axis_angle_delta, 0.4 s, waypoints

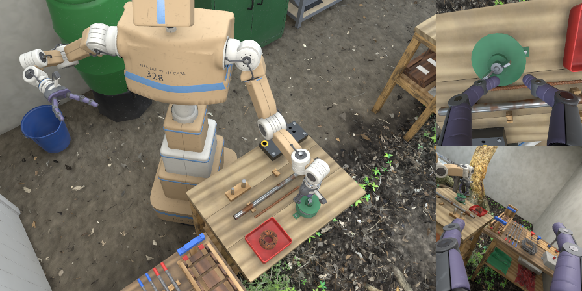R 305 -295 447, 48 87 -7, 80 -41 43, 126, tips 0 -74 146, 0 74 147. L 356 578 109, 0 0 -100, 65 -76 0, 33, tips 0 28 146, 0 -21 145. Base. Camera 999 347 1500, -51 -10 -85, -17 99 -1

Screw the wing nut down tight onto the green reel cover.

right position: 0.1 0.1 0.0; rotation: -0.84 -0.38 -0.39 0.1
left position: 1.0 2.4 -0.2; rotation: -0.83 -0.54 -0.13 0.5; gripper: 4.1; thumb: 0.0 0.0 0.0; index: 0.0 -0.8 0.2
base: 0.0 0.0 0.0
